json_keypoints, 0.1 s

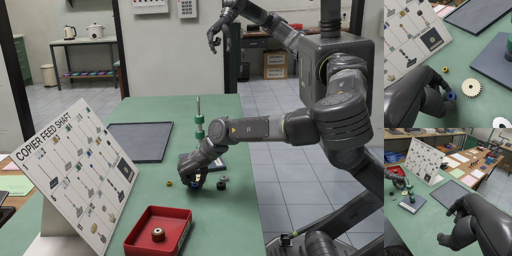R 376 -193 337, -17 39 -91, 92 40 0, 26, tips 15 18 124, 15 75 125, 6 44 74, -10 40 66, -21 39 59. L 463 295 18, -2 -18 -98, -99 13 0, 6, tips 15 -31 124, 16 -61 125, 6 -44 67, -10 -40 59, -21 -39 53. Base. Camera 364 1199 540, 10 -93 -35, -99 -8 -6
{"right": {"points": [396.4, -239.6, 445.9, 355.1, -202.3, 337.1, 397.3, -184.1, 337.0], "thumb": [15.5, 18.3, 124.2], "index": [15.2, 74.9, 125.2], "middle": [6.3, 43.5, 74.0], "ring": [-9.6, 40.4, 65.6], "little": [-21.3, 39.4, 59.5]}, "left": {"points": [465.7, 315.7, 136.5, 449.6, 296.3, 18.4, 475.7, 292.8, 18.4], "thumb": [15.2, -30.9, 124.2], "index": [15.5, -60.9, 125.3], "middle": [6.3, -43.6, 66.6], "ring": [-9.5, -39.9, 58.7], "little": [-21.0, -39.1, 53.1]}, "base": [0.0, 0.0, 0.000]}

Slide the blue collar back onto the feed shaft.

{"right": {"points": [396.3, -239.5, 446.0, 354.8, -202.4, 337.2, 397.3, -184.0, 337.1], "thumb": [15.6, 18.4, 124.3], "index": [15.2, 74.6, 125.2], "middle": [6.3, 43.6, 74.1], "ring": [-9.7, 40.2, 65.4], "little": [-21.3, 39.6, 59.5]}, "left": {"points": [465.2, 315.2, 168.7, 452.4, 295.4, 50.6, 472.2, 292.7, 50.6], "thumb": [16.3, -45.2, 120.1], "index": [17.8, -47.1, 120.4], "middle": [6.3, -43.6, 63.9], "ring": [-9.6, -40.9, 57.6], "little": [-20.7, -39.6, 52.4]}, "base": [0.0, 0.1, 0.000]}
